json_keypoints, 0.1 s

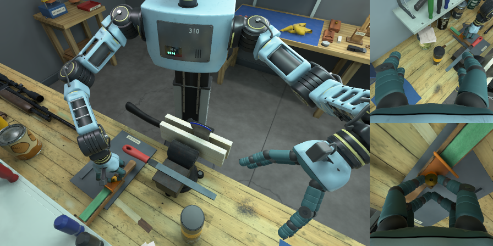R 522 -191 51, 0 0 -100, 39 -92 0, 17, tips 18 -17 129, 19 17 130, -19 5 126, -19 -5 126. L 622 264 388, 36 -65 -67, -87 -49 0, 112, tips 19 66 131, 19 -66 131, -19 -66 131, -19 66 131. Base. Camera 782 142 753, -62 -13 -77, -20 98 0
{"right": {"points": [521.1, -190.9, 171.3, 514.4, -173.8, 51.3, 528.9, -207.8, 51.3], "thumb": [18.3, -16.5, 129.4], "index": [18.6, 16.6, 130.1], "middle": [-18.6, 5.3, 126.2], "ring": [-18.6, -4.9, 125.9]}, "left": {"points": [578.4, 341.6, 468.7, 564.9, 231.4, 388.6, 679.5, 296.4, 388.2], "thumb": [18.6, 66.1, 131.1], "index": [18.6, -66.1, 131.0], "middle": [-18.6, -66.1, 131.0], "ring": [-18.6, 66.1, 131.0]}, "base": [0.0, 0.0, 0.000]}

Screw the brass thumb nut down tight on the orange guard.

{"right": {"points": [520.3, -187.6, 165.0, 518.4, -176.9, 44.9, 523.2, -198.3, 45.0], "thumb": [18.3, 8.8, 116.7], "index": [18.6, -22.0, 105.2], "middle": [-18.6, -19.3, 108.3], "ring": [-18.6, 19.3, 109.1]}, "left": {"points": [579.1, 341.4, 468.4, 565.6, 231.2, 388.3, 680.2, 296.2, 388.0], "middle": [-18.6, -66.2, 131.0], "ring": [-18.6, 66.2, 131.0]}, "base": [-0.1, 0.2, 0.000]}
